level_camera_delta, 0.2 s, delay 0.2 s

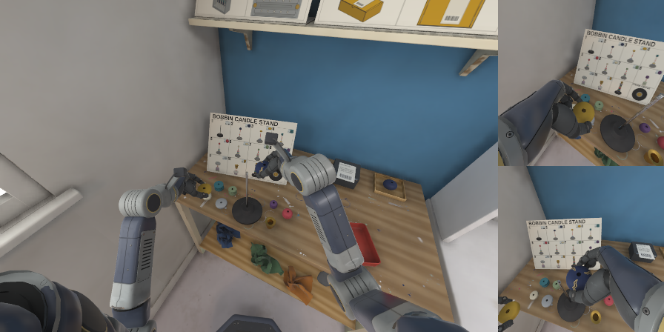R 50 416 414, -56 77 30, 47 0 89, 46, tips 15 13 124, 24 75 125, 6 74 125, -10 42 56, -22 42 51. L -162 510 405, 59 76 25, 39 0 -92, 27, tips 15 -18 124, 15 -75 125, 6 -45 63, -10 -43 56, -22 -41 51. Base. Camera 706, 0 70 71, 100 0 0

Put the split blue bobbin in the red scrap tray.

R579536467500474501485t501511499i499494499m500494498r500499500l501500500 L500500500500500500485t502489499i501512498m500500500r500501500l501500500 B500500500
